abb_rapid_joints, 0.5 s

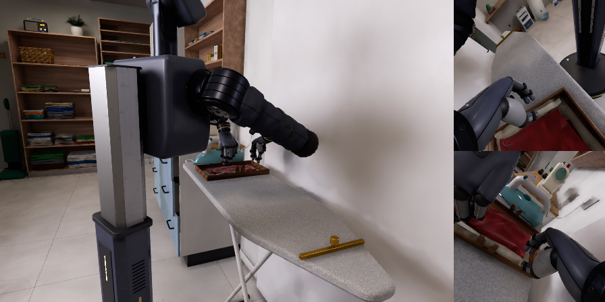R joints 61 19 -68 78 71 -53 -17, 594 36 961, 5 9 -99, 41 90 10, 21, tips 15 29 124, 24 65 125, 6 65 125, -10 40 66, -21 39 59. L joints 67 43 -79 101 100 -72 -61, 443 111 965, 4 9 -100, 41 91 10, 21, tips 15 -29 124, 24 -65 125, 7 -65 125, -10 -41 66, -22 -39 60. Torso joints 779. Base. Camera -437 -691 1289, 73 65 -23, 67 -74 3
T_ROB_R: MoveAbsJ [60.5,19.0,-67.6,77.8,71.4,-53.1,-16.8], vmax, fine, tool0;
T_ROB_R: g_MoveTo 21.1;
T_ROB_R: Set_thumb [15.0,28.8,124.4];
T_ROB_R: Set_index [23.6,65.2,125.3];
T_ROB_R: Set_middle [6.0,64.6,125.0];
T_ROB_R: Set_ring [-10.0,40.2,66.2];
T_ROB_R: Set_little [-21.4,39.3,59.1];
T_ROB_L: MoveAbsJ [67.4,42.6,-79.5,101.4,100.0,-71.8,-61.5], vmax, fine, tool0;
T_ROB_L: g_MoveTo 21.3;
T_ROB_L: Set_thumb [14.8,-28.8,124.4];
T_ROB_L: Set_index [23.8,-65.1,125.5];
T_ROB_L: Set_middle [6.5,-65.1,124.9];
T_ROB_L: Set_ring [-10.2,-40.5,65.8];
T_ROB_L: Set_little [-21.8,-39.0,59.7];
Set_torso [779.2];
Set_base [0.0,0.0,0.0];

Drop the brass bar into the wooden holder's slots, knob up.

T_ROB_R: MoveAbsJ [63.9,25.5,-66.3,86.5,73.8,-61.7,-13.1], vmax, fine, tool0;
T_ROB_R: g_MoveTo 21.0;
T_ROB_R: Set_thumb [15.0,28.7,124.2];
T_ROB_R: Set_index [23.7,65.4,125.4];
T_ROB_R: Set_middle [6.0,64.7,124.9];
T_ROB_R: Set_ring [-10.0,40.3,65.6];
T_ROB_R: Set_little [-20.8,39.3,59.5];
T_ROB_L: MoveAbsJ [67.9,60.4,-74.9,120.6,108.8,-72.5,-59.7], vmax, fine, tool0;
T_ROB_L: g_MoveTo 21.1;
T_ROB_L: Set_thumb [14.8,-28.9,124.4];
T_ROB_L: Set_index [23.8,-64.7,125.0];
T_ROB_L: Set_middle [6.6,-65.6,124.9];
T_ROB_L: Set_ring [-10.2,-40.6,65.5];
T_ROB_L: Set_little [-21.3,-38.8,59.0];
